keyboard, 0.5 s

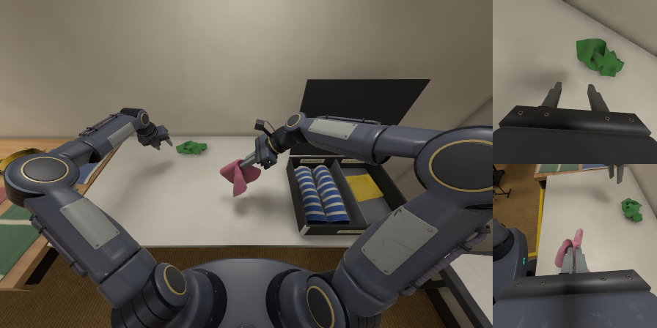R -8 439 383, -73 69 0, -1 0 100, 3. L -396 538 589, -1 93 38, 94 -13 32, 50. Base. Head 0 49. Camera 687, 0 75 66, 100 0 0

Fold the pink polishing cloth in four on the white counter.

R> a31 f3 j19 x3
